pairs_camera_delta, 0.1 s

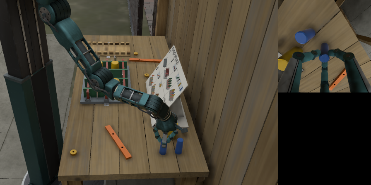R 113 224 1391, -5 81 58, -92 19 -34, 22, tips 0 -21 151, 17 10 152, -16 9 152. Base. Camera 1054, 5 -81 -58

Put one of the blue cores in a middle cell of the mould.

position x=-2 y=-21 z=-12 rotation rx=+0.0 ry=-0.2 rz=-0.2 grip=-15 thumb thumb_x=+0 thumb_y=+22 thumb_z=-12 index index_x=-28 index_y=-16 index_z=-20 middle middle_x=+29 middle_y=-17 middle_z=-21
